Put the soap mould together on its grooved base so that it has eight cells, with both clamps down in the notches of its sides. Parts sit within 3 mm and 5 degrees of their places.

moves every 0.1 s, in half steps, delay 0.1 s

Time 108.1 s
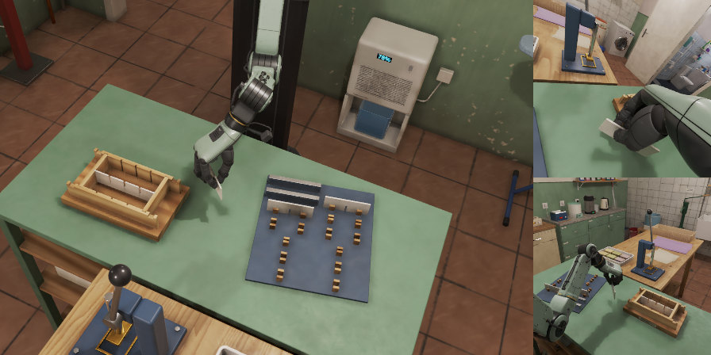C550 R486795491505599486407499463000t520546648i531565650m508565649r487552567e520779590

R398500508500530502500
R396500507500530502500
R398500508500530502500
R398498508500530502500
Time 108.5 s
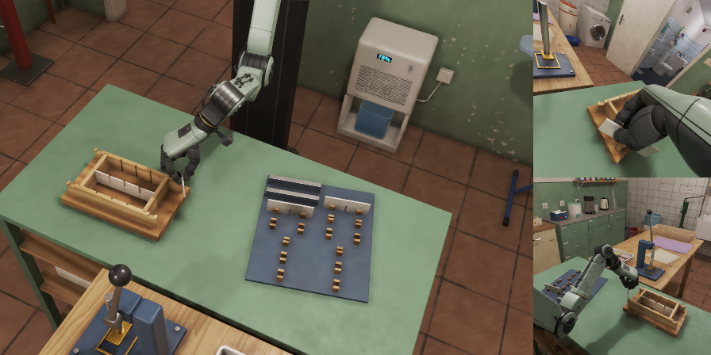C550 R463795493501599485401499485000t520546648i531565650m508565649r487552567e513777586

R398498508500530502500
R398500508500530502500
R398500508500530502500
R398498508500530504500
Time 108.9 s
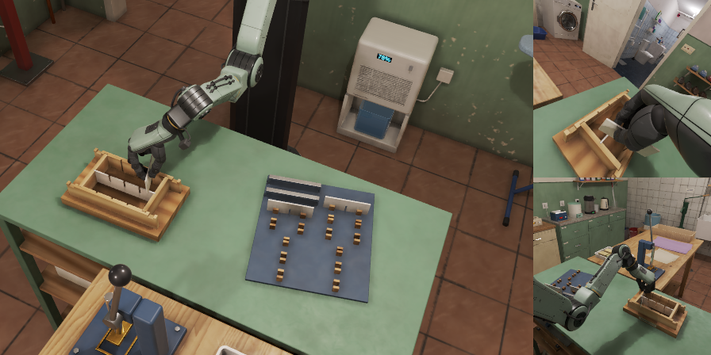C550 R440795495498599486400499508000t520546648i531565650m508565649r487552567e504772580

R398498508500530504500
R406498507500528502500
R419500504500524502500
R439504503500518502500
